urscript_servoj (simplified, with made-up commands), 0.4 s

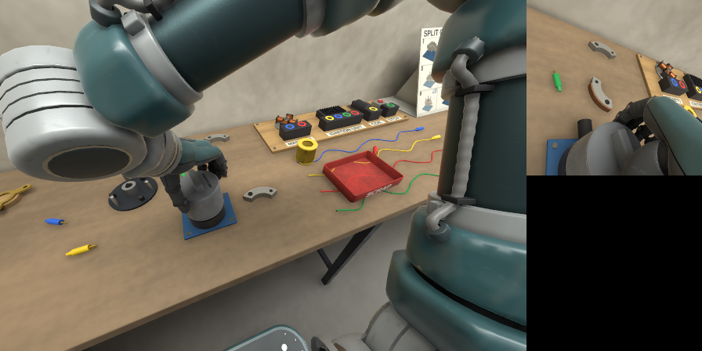R joints 147 16 -111 122 107 -85 125, 386 13 90, 0 0 -100, 85 -52 0, 72, tips 17 4 125, 21 90 125, 4 92 125, -13 85 122, -27 87 109. Torso joints 448. Base. Head -20 45. Camera 128 -29 352, 66 -24 -71, -34 -94 0
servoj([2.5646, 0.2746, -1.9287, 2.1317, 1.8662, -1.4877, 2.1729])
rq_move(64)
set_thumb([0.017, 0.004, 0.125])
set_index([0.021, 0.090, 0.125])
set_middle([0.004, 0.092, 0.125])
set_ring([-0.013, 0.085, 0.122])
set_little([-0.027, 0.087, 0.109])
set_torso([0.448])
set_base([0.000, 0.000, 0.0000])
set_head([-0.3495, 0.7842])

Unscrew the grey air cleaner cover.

servoj([2.4083, 0.6523, -1.8170, 2.3033, 1.6265, -1.1400, 1.3018])
rq_move(104)
set_thumb([0.017, 0.047, 0.117])
set_index([0.020, 0.065, 0.123])
set_middle([0.004, 0.079, 0.124])
set_ring([-0.013, 0.081, 0.122])
set_base([0.000, 0.000, 0.0002])
